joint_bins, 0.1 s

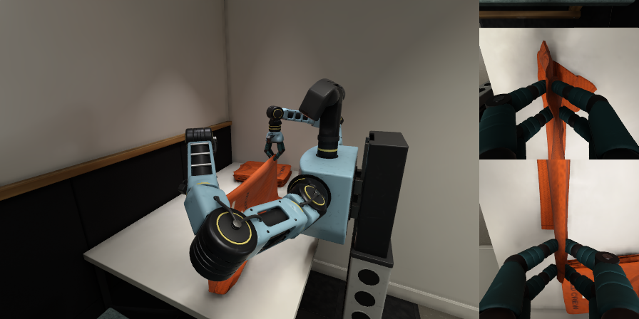R joints -7 108 33 124 120 -101 43, 339 -309 245, -1 0 -100, 100 0 -1, 0, tips 19 -6 131, 19 10 131, -19 8 130, -19 -8 130. L joints 127 78 -95 126 -65 110 52, 334 292 245, 0 0 -100, 100 -1 0, 1, tips 18 -2 128, 19 -19 129, -19 -11 128, -19 6 127. Torso joints 610. Base. Camera -46 777 606, 45 -84 -31, -88 -47 -3

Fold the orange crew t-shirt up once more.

122 132 127 125 127 134 125 0 128 128 128 128 128 128 128 128 128 128 128 128 125 126 126 124 124 125 125 0 128 128 128 128 128 128 128 128 128 128 128 128 128 128 128 128
